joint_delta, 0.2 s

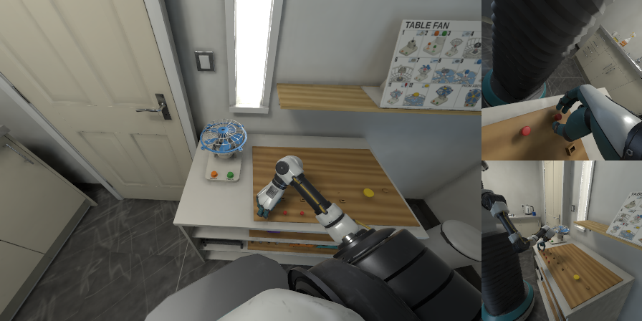R joints -2 35 109 74 -103 -86, 306 -285 36, 0 0 -100, -28 96 0, 24, tips 15 27 124, 23 66 125, 6 67 125, -10 40 66, -22 39 60. Torso joints 384. Base. Head -26 47. Camera 70 -40 705, 60 -30 -74, -44 -90 0

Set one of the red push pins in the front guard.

R500500500499500500495t500505500i500496500m500496500r500500500l500500500 B500500500
